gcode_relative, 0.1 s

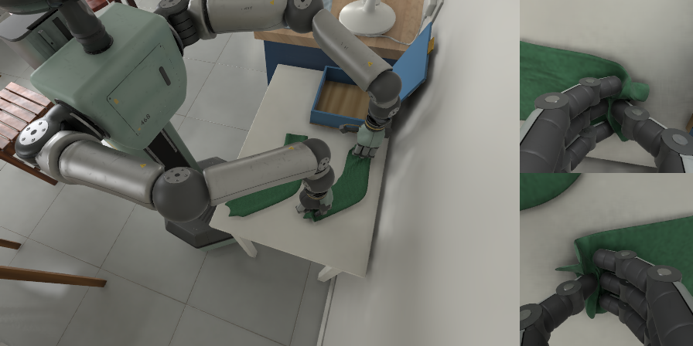R 614 22 19, 4 4 -100, 66 75 5, 1, tips 0 -17 143, 23 -1 145, 0 2 146, -23 -1 145. L 676 277 20, 1 -5 -100, -27 96 -5, 0, tips 0 13 145, 23 3 145, 0 -5 148, -23 2 145. Base. Camera 665 -262 829, -29 34 -89, 87 49 -10

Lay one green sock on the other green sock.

T1 G91 G1 X-3.9 Y-1.3 Z13.6 A0.0 B0.0 C0.0 S0.0
T2 G91 G1 X-4.0 Y-1.8 Z13.6 A0.0 B0.0 C0.0 S0.4
